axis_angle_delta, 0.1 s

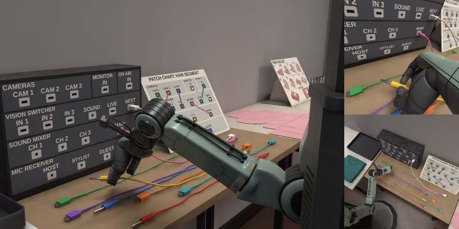R 242 536 827, -8 43 -90, 98 19 0, 0, tips 23 41 128, 25 67 131, 8 54 75, -14 52 67. Base. Camera -597 243 1205, 96 15 -22, 16 -99 0

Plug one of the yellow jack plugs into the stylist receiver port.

position: 1.6 1.0 -0.1; rotation: -0.03 0.00 -1.00 9.0; gripper: 0.0; thumb: 0.1 1.2 -0.6; index: 0.2 -1.1 -0.6; middle: 0.0 -0.1 0.0; ring: 0.0 0.0 0.0
base: 0.0 0.0 0.0
